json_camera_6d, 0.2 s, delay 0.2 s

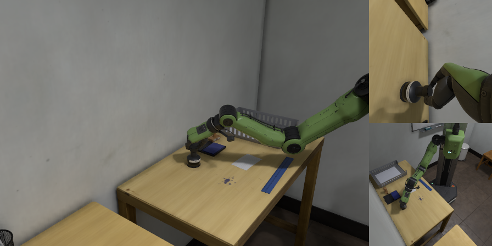R 40 102 1406, -14 55 83, -97 10 -23, 12, tips 15 29 124, 15 67 125, 6 44 63, -10 43 56. Camera 735, 0 -92 -40
{"arm": {"position": [0.040, 0.102, 1.406], "rotation": [0.210, 0.832, -0.514, -0.967, 0.100, -0.234], "gripper": 0.012, "thumb": [0.015, 0.029, 0.124], "index": [0.015, 0.067, 0.125], "middle": [0.006, 0.044, 0.063], "ring": [-0.010, 0.043, 0.056]}}

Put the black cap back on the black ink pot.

{"arm": {"position": [0.039, 0.117, 1.412], "rotation": [0.218, 0.831, -0.513, -0.965, 0.103, -0.242], "gripper": 0.000, "thumb": [0.018, 0.056, 0.113], "index": [0.020, 0.039, 0.114], "middle": [0.006, 0.044, 0.063], "ring": [-0.010, 0.043, 0.056]}}
